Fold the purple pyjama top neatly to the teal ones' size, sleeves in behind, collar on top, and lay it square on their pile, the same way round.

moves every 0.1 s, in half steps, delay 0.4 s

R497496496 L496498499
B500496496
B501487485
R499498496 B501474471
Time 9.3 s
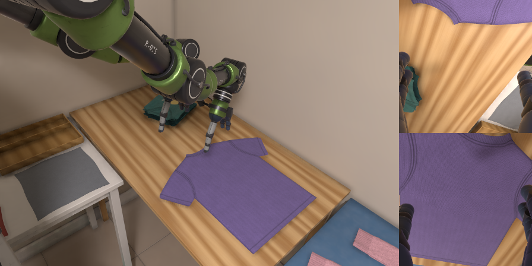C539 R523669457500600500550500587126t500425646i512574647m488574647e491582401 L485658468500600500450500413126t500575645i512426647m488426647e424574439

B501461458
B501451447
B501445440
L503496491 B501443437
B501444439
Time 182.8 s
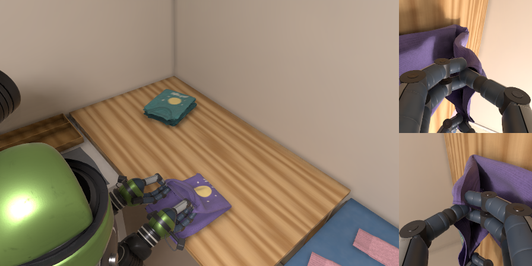C539 R502684389565533568474594479000t500497640i512507644m488506644e460677261 L481684411578534552526406522000t500501639i512493645m488495644e348676390

R481522483505500493500 L481522485507500493500
R479522483505498493500 L481522485507500493500
R479522483505498493500 L481522485507500493500
R479522483505498493500 L483522485505500493500
R481520483505500493500 L483520487505500493500
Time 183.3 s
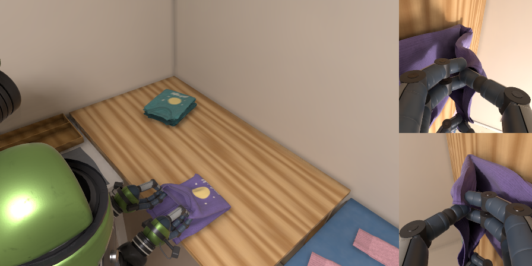C539 R499688386567528569478596482000t500497640i512507644m488506644e462676260 L478687408580529553522404519000t500501639i512493645m488495644e347675393

R483518485505500495500 L486518488505500493500
R488514488503500495500 L488514490
R492512491 L491510493
R495506495502500498500 L495506495
hold
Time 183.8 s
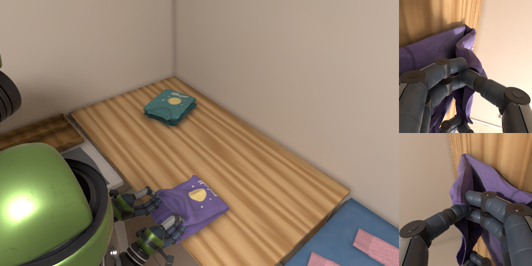C539 R495691383567523570482597485000t500497640i512507644m488506644e466675258 L475692406581523554517403515000t500501639i512493645m488495644e347674397

hold
hold
hold
hold
hold
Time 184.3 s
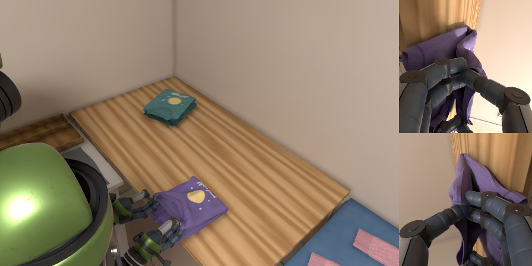C539 R494693382568521571484598487000t500497640i512507644m488506644e468675258 L474693404581521554515402514000t500501639i512493645m488495644e348674398

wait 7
Rt500517490i500483492m500483492 Lt500485491i500518491m500517491
R498500498t500506497i500492497m500493497 Lt500496498i500508496m500507496
Rt500493503i500503501m500504501 L498500498t500509505i500497501m500495501
Rt500488505i500507502m500508502 Lt500514506i500493502m500491502
Rt500487505i500508502m500509502 Lt500516507i500493502m500490502
Ri500506502 Lt500511504
Rt500495501i500505501m500505501 Lt500506501i500496500m500495500
Rt500498500i500502500 Lt500502500m500497500
R498500498t500497500i500504500m500504500 L498498498t500502500i500496500m500496500
Lt500502500
hold
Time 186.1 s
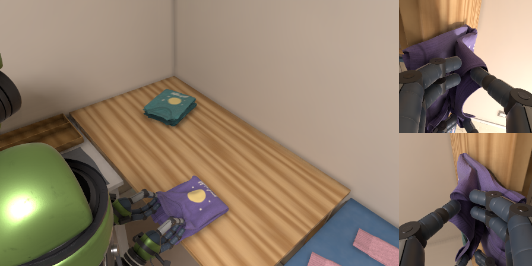C539 R494693382568521571484598487013t500484645i512514646m488514646e468675258 L474693404581521554516402514013t500516646i512486647m488486646e348674399

R498498498 L498500498
Rt500497500i500503500m500503500 L498500498t500503500i500497500m500498500
R498498498 Lm500498500
R498500498t500498500i500502500m500502500 L498500498
hold
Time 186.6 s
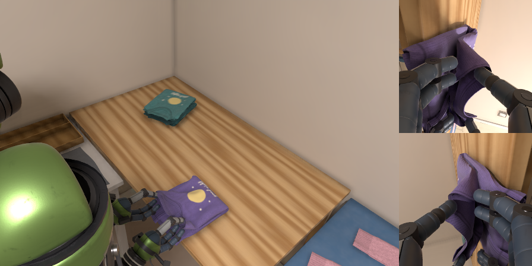C539 R494693381568521571484598487021t500480646i512518647m488518647e468675258 L473693404581521554516402514021t500520646i512482647m488481647e348674399

R498500498t500495500i500505500m500505500 L498500498t500505500i500495500m500494500
R497500496 L495500497
R493500493 L493500495
R488500490 L488500492m500498500
R485500486 L486500488
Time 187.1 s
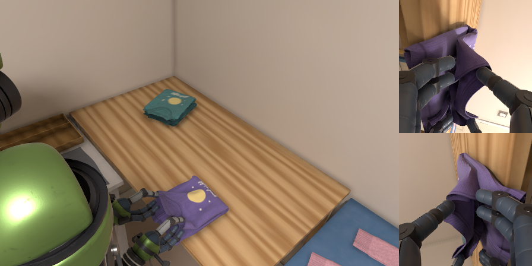C539 R493693381568521571484598487026t500478646i512521647m488521647e469675258 L473693404581521554516402514027t500523646i512479647m488479647e348674399

R481500485 L481500485
R479500483 L479500483
R477502482 L479502483
R478502479 L479504483
R478504479 L479504481
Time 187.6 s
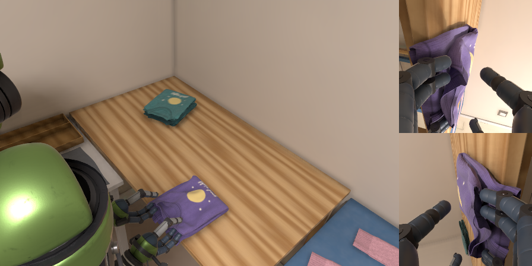C539 R492693380568521571484598487035t500473646i512526647m488526647e471675258 L471693403581521554516402514036t500527646i512474647m488474647e347674401

R479506481 L479506481
R479508481 L479508481
R479510481 L479510483
R479510481 L479510483
R479512481 L479512483
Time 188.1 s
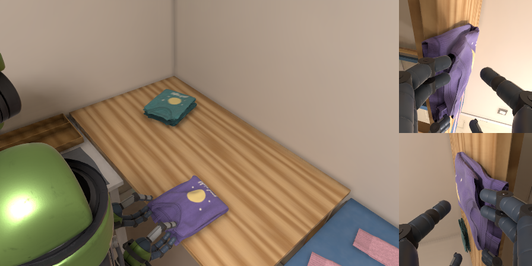C539 R487694376568521571484598487036t500473646i512526647m488526647e476674258 L467694399581521554515402514036t500527646i512474647m488474647e348673407

R479512483 L479512483
R479514483 L481514483
R481512485 L483512485
R483510487 L485510486
R488508490 L488508490
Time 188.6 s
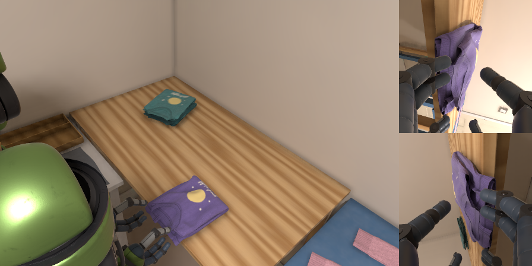C539 R483696373568521571484598487036t500473646i512526647m488526647e483673260 L463696396581521554516402514036t500527646i512474647m488474647e352672413

hold
hold
hold
R498500498
hold
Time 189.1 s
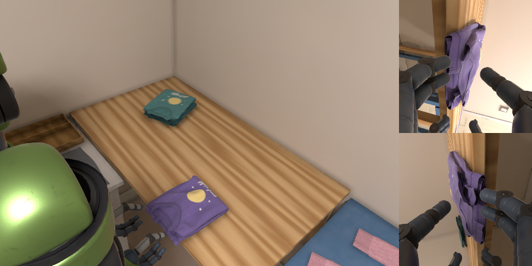C539 R480698370568521571484598487036t500473646i512526647m488526647e487673263 L461698394581521554516402514036t500527646i512474647m488474647e356672418

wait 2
R500502502500500502500t500498500i500503500m500503500 L500500500t500502500i500497500m500498500
R503504504499500504500 L503504504498500502500
R505506507495500507500t500495500i500505500m500505500 L505506505497500505500t500505500i500495500m500495500
R508506509493500507500 L507508507495500507500
R510506508493500509500t500495500i500505500m500505500 L510508508493502509500t500505500i500496500m500495500
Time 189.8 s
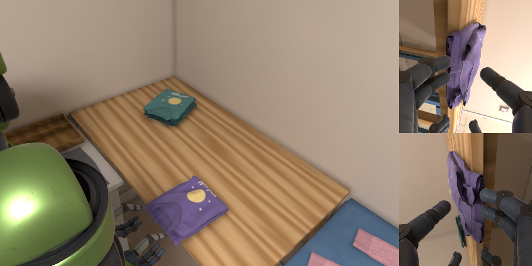C539 R480698370568521571484598487036t500473646i512526647m488526647e488673264 L460698393581521554516402514036t500527646i512474647m488474647e356673418

R512506508493500509500 L510506508493500509500i500496500
R512506508493500509500t500499500i500501500m500501500 L512506508493500507500t500501500i500499500m500499500
R512506508493500507500t500496500i500504500m500504500 L512504508493500507500t500504500i500495500m500496500
R512504508493500507500t500496500 L512504510491500508500m500496500
R512504508493500507500t500498500i500502500m500502500 L512502510492500510500t500502500i500498500m500498500
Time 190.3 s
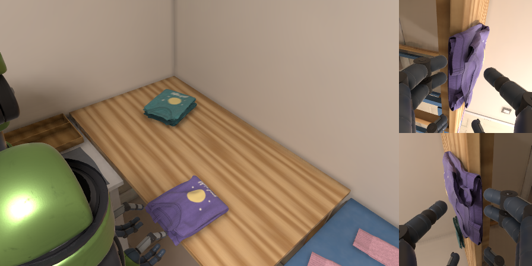C539 R481699371567525570481597484046t500468646i512531647m488531647e486673263 L461699394581524554518403516046t500532646i512469647m488469647e355672417

R512502510493500509500t500495500i500505500m500505500 L510502510493500509500t500505500i500496500m500495500
R512502510493500509500t500496500i500504500m500504500 L512502510493500507500
R512500510493500509500 L512502510493502507500
R512502510493500509500t500498500i500503500m500503500 L512502510493502507500i500497500m500497500
R512502510493500507500i500502500m500502500 L512502510493500507500
